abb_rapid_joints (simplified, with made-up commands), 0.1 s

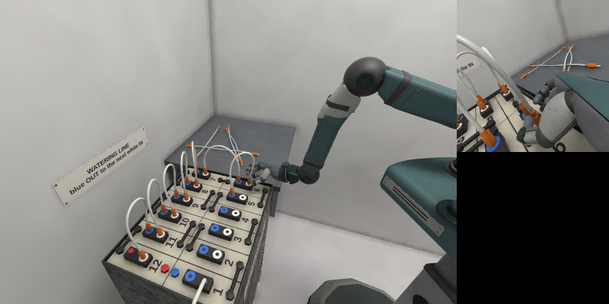R joints -58 65 108 -64 74, 354 549 912, -13 89 -43, 99 15 0, 16, tips 18 26 106, 17 68 108, 7 44 74. Torso joints 744. Base. Camera -321 678 1479, 84 -7 -54, -8 -100 -1
MoveAbsJ [-58.5,65.1,108.4,-63.5,73.8], v10, fine, tool0;
g_MoveTo 15.6;
Set_thumb [17.5,25.5,105.9];
Set_index [17.2,68.4,107.5];
Set_middle [6.5,43.8,74.0];
Set_torso [744.5];
Set_base [0.0,0.0,0.0];

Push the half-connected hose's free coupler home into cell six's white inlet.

MoveAbsJ [-58.5,64.5,108.7,-62.8,73.7], v30, fine, tool0;
g_MoveTo 15.7;
Set_thumb [17.8,24.8,105.9];
Set_index [17.2,68.3,107.6];
Set_middle [5.7,43.1,73.5];
